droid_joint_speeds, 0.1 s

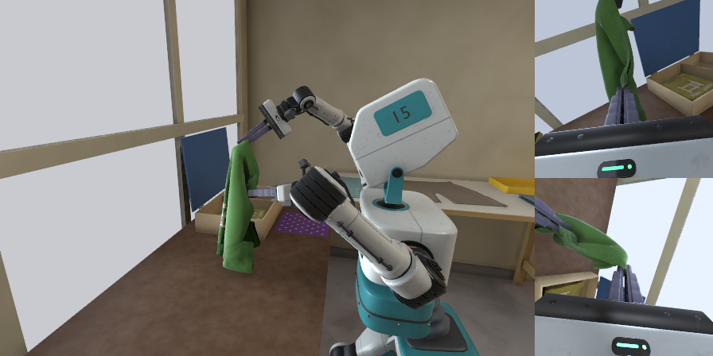R joints 155 26 -110 81 -74 73 -44, 551 -118 476, 80 10 -58, 58 8 81, 4. L joints 135 18 -102 124 -135 71 -83, 497 -60 317, 91 -35 -21, -38 -91 -16, 3. Torso joints 202. Base. Camera 249 846 631, 21 -94 -27, -98 -22 0

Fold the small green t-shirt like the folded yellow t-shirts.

[0.02, 0.05, 0.01, -0.01, 0.01, 0.03, -0.05, 0.97, 0.27, 0.24, -0.01, -0.16, 0.59, -0.26, -0.85, 0.96, 0.000, 0.000, 0.000, 0.00]
